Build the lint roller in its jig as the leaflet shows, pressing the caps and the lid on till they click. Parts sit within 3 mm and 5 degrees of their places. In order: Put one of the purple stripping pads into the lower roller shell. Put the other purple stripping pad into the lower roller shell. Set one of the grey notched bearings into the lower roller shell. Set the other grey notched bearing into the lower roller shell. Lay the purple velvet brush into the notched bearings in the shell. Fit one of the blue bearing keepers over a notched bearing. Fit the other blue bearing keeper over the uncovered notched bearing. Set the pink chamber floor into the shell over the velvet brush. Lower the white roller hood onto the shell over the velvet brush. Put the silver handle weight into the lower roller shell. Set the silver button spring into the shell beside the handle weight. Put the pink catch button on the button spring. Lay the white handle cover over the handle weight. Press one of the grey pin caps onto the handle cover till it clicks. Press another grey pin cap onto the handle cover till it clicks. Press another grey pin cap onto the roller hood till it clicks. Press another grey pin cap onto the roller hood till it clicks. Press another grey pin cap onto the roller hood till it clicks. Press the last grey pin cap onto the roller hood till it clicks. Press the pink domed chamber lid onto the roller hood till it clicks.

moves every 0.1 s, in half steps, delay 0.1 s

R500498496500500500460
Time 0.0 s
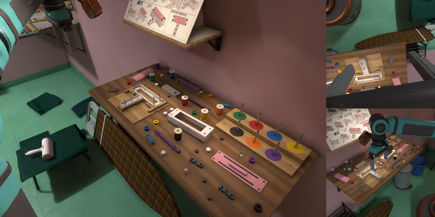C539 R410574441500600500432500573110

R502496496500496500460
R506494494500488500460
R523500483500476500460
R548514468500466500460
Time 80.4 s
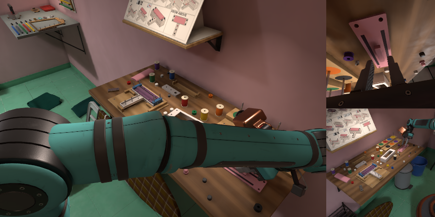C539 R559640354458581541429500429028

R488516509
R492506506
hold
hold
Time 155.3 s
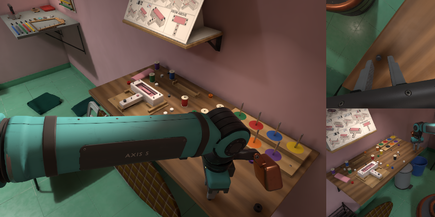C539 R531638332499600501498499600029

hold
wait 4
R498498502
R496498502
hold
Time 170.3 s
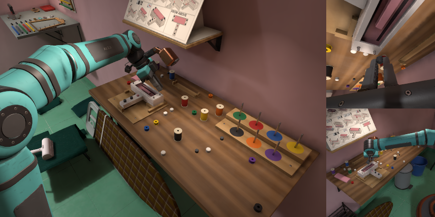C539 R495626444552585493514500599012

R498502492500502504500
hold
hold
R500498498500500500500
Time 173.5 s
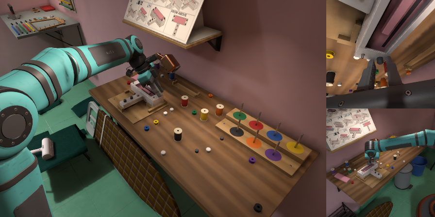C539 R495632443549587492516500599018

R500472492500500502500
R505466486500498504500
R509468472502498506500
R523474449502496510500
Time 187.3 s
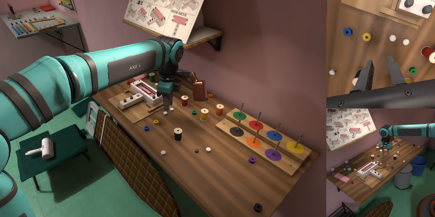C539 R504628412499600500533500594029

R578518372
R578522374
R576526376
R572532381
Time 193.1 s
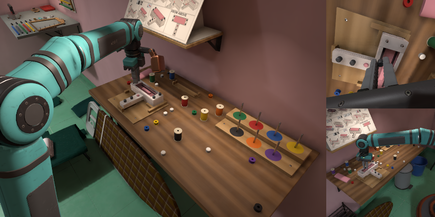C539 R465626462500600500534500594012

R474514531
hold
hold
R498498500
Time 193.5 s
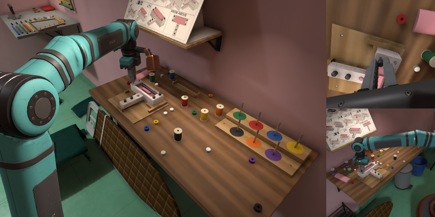C539 R461628468500600500534500594012

hold
hold
R500498498
R500502496
R502506496
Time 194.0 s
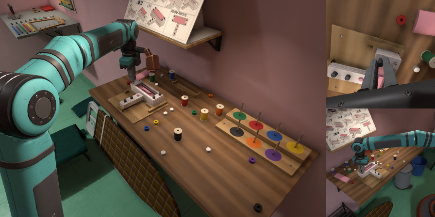C539 R461629468499600500534500594012

R502510496
R502510498
R500510498
R500508498
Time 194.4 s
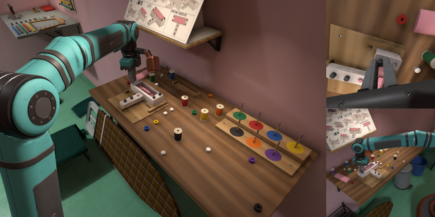C539 R461630468499600500534500594012

R500508496
R500508498
hold
hold
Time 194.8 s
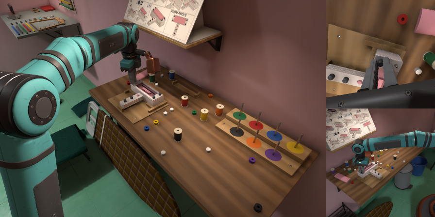C539 R461632468499600500534500594012

hold
hold
R500500498500500500510
R500500498500500500506
R500496496
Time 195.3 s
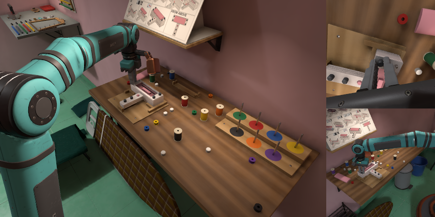C539 R461632468500600500534500594022

R498484496
R498474496
R500472498
R500478498500500498482
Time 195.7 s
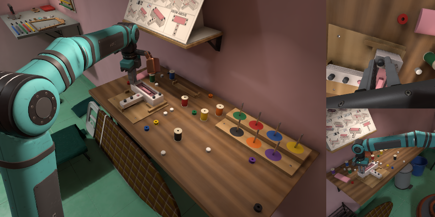C539 R461631468500600500534500594018

hold
R500496498
R500502498
R500508498
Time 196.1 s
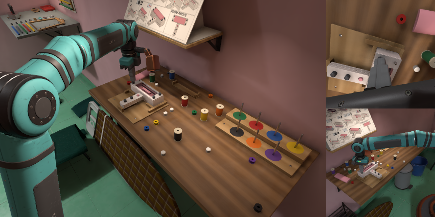C539 R461629468500600500534500594000

R500516496
R500522496
R500530496
R500538498
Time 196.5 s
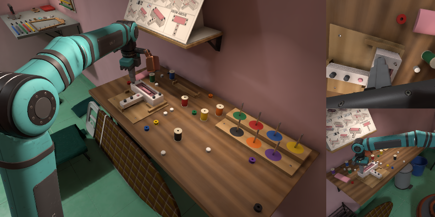C539 R461630468500600501534499594000

hold
hold
hold
hold
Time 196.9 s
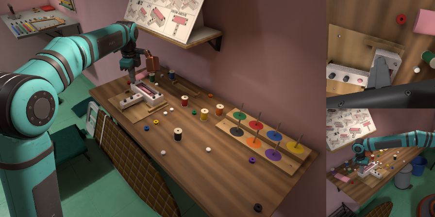C539 R461630468501600502534498594000

R500516498
R500498498
R498488498496500498500
R498482502496500494500
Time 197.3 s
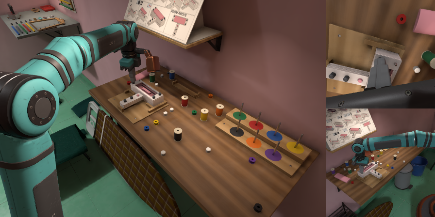C539 R461630468500600500534500594000

R494474510495500486500
R489470521491500476500
R488482539488498465500
R491500558486498459532
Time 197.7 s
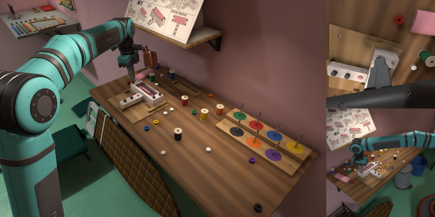C539 R460627470508600497534500594000

R504524572484498455500
R518542583484498451500
R534552592482498449500
R545554598483498447500
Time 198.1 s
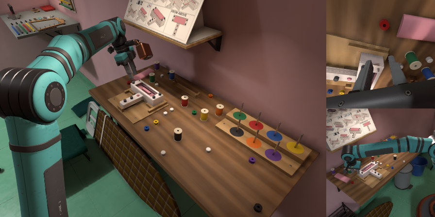C539 R461631481530595489533500595032

R563540605484498449500
R579526612486498453500
R597508611488500459500
R611494604490500467500
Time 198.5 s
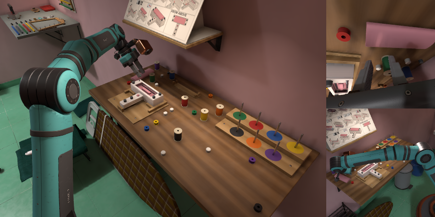C539 R470637497553583482532500595032

R620486590491502474500
R622484576493502478500
R607490553495502480500
R588498534495500482500
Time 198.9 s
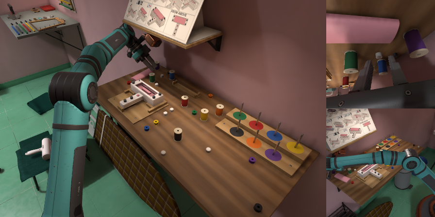C539 R487636511564573477533501594032

R557500515497500486500
hold
hold
R504496498
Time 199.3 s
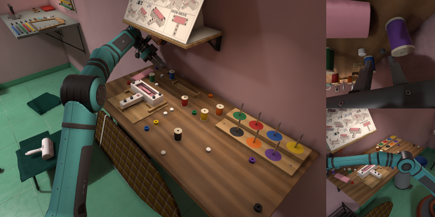C539 R496637515569568476533500594032

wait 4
R500494496
hold
hold
R521512487
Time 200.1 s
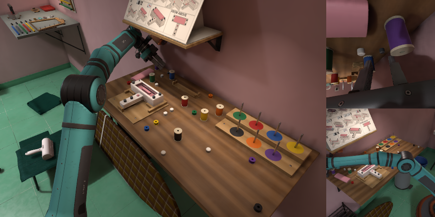C539 R497636515569568476533500594032

R537530482
R547540476
R543538480
R529526485
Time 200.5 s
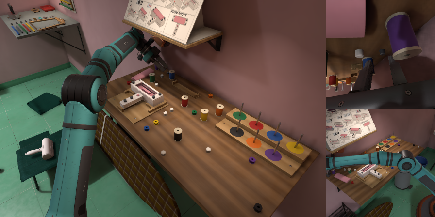C539 R501640513569568476533500594032

R518516491
hold
R504502496
hold
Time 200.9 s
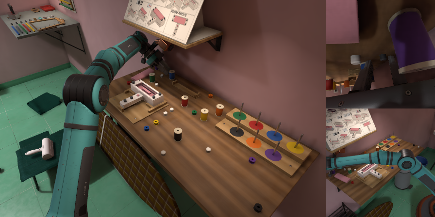C539 R504644512569568476533500594032

R500498496500500502468
R500496496
hold
hold
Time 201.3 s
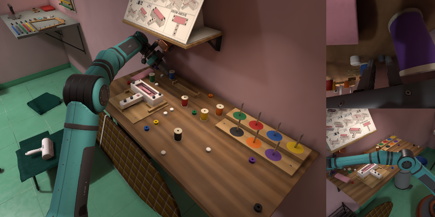C539 R505644511569568476533500594012

hold
R498488496500498498500
R496480494500494498500
R487466479500488496500
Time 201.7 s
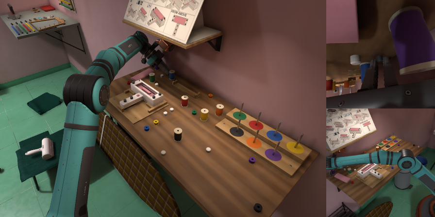C539 R505643511569568476533501594012

R474454463500482496500
R459444436500474496500
R446440413500468498500
R441448395500462500500
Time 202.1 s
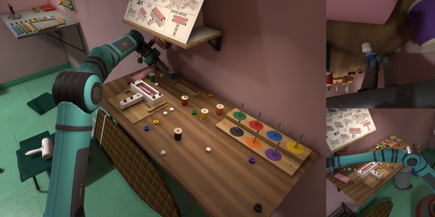C539 R501637506572567482524500597012

R438458385500456500500
R428468384500452502500
R415472392500452502500
R401468405500452504500
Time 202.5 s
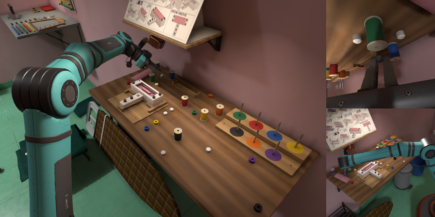C539 R491631490575566499501500600012

R392464419500452504500
R399464433500456504500
R415470446500462504500
R438486461500470504500
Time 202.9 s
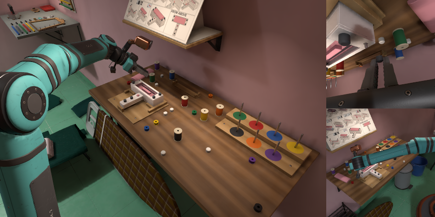C539 R476626478572567517477500597012

R461500474500476504500
R479506485
hold
hold
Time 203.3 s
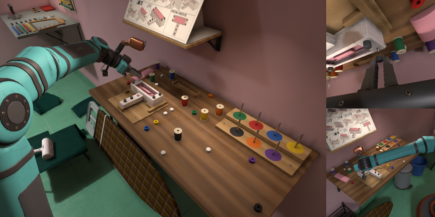C539 R470626474569568525466500594012

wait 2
R500498496
R502502498
R502506498
R502510498
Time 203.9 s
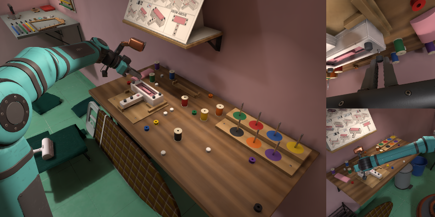C539 R469627474568569525465500594012

R500510498
R500510498
R500508498
R500506498
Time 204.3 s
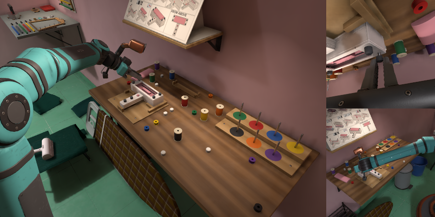C539 R470629474568569525465500594012

R500506498
hold
hold
hold
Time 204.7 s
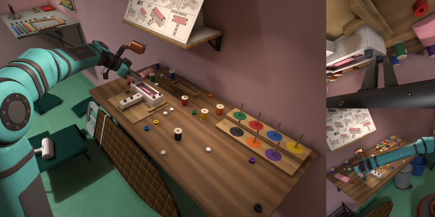C539 R470630474568569525465500594012

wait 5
R500498496500500500510
R500498496500500500505
hold
hold
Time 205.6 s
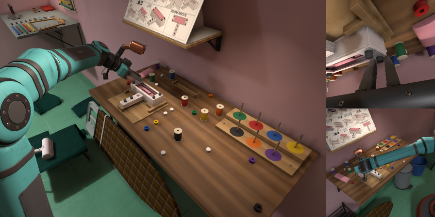C539 R470630474568569525465500594017

R500490498
R500480498
R498474498
R498476496
R498482496502500500483
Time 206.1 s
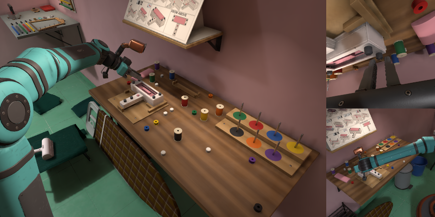C539 R470628474568569525465500594017

R500492498
R500498498
R500504498
R500512498
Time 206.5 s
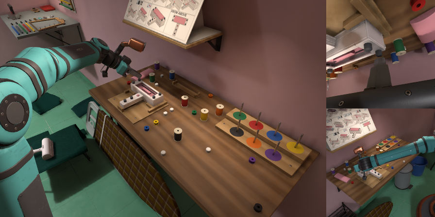C539 R470627474568568526465500594000

R502520498
R504528498
R504536500
R506540500
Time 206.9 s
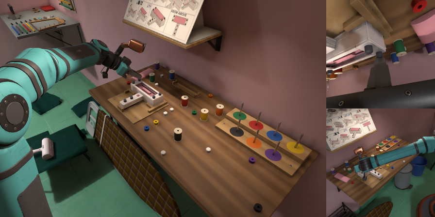C539 R470628474569568526465499594000

hold
R504540500
hold
hold
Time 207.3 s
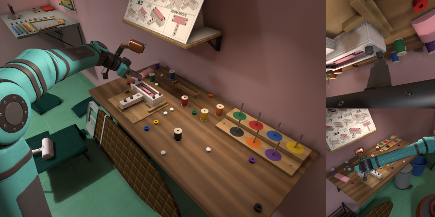C539 R470628474570566527465499594000

hold
hold
R502518500
R500498496
R500486498496496508500
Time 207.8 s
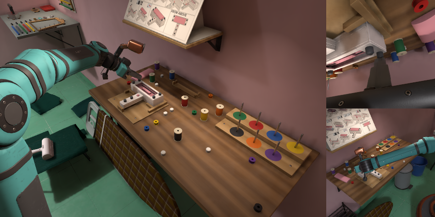C539 R470628474570566527465499594000

R496476504496492508500
R487470519498486506500
R476470537498480506540
R469488561498474508540
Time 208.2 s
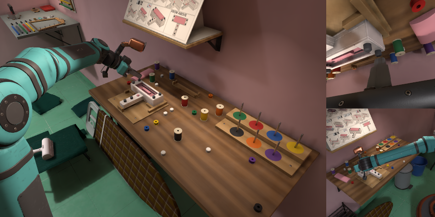C539 R469627475567569528462500593000

R466508580496468510540
R473528593493460512539
R481540597491456514500
R491540598489454515500
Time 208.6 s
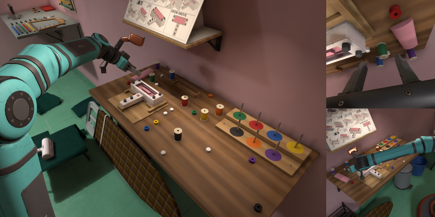C539 R465626485559572535449500586066

R497534594489456515500
R504528580491462514500
R509526563491468512500
R508518538
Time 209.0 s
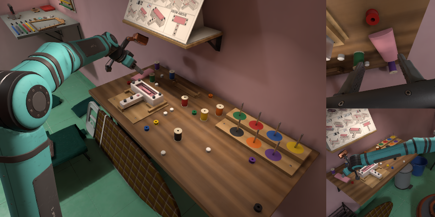C539 R464633500545579542431501572066

hold
hold
hold
hold
